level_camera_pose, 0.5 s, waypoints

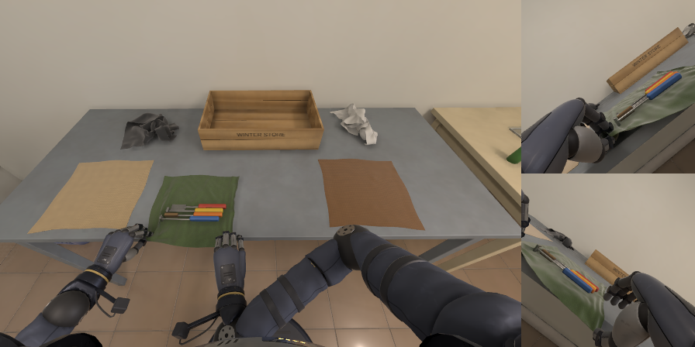R -101 582 206, -11 77 63, -12 -64 76, 45, tips 15 16 124, 21 76 125, 4 77 125, -13 77 121, -27 79 109. L -343 596 248, 15 79 60, -14 61 -78, 0, tips 14 -47 122, 22 -55 126, 4 -54 125, -12 -49 122, -27 -51 110. Base. Head 0 50. Camera 615, 0 77 64, 100 0 0
R475646302489577563488436576045t500500500i500500500m500500500r500500500l500500500 L414649312515579560486561422000t500500500i500500500m500500500r500500500l500500500 B500500500 E500500

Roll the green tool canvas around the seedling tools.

R475651304489574566488433573044t500501500i500501500 Lt504483492i498515493m500506497
